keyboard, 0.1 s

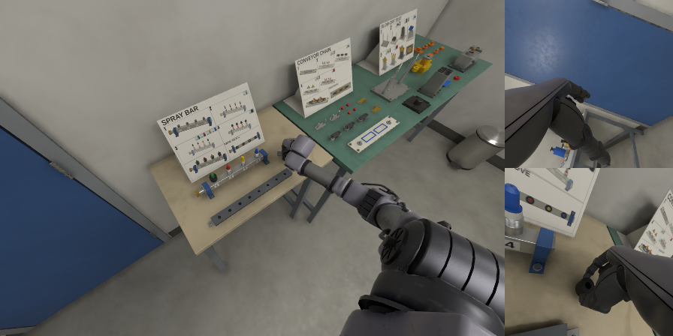R 162 780 593, 0 100 0, -10 0 99, 13, tips 14 28 124, 22 67 125, 5 44 70, -11 40 62, -27 37 56. L -500 725 -164, -66 72 -18, 66 45 -61, 96, tips 15 12 123, 26 -105 124, 5 -106 125, -16 -106 122, -40 -102 103. Base. Head -53 56. Camera 1655, 0 83 56, 100 0 0

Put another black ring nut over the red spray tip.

R> a2 r14 q3 x12 middle 0 0 -1
